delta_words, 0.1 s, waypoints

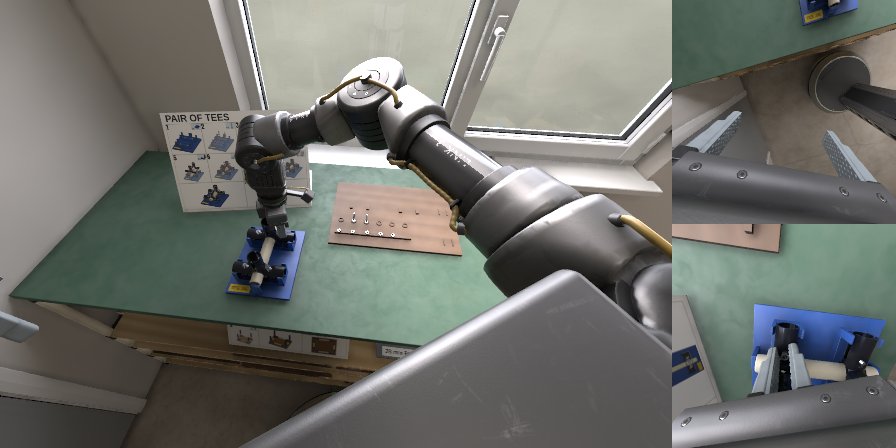R -149 577 450, 0 100 0, 24 0 -97, 15. L -420 321 135, 0 100 0, 82 0 -57, 110. Base. Camera 655, 0 77 63, 100 0 0

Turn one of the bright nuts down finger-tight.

R up 1 ccw 1 close 6 L down 1 away 1 tipaway 0 B500500500
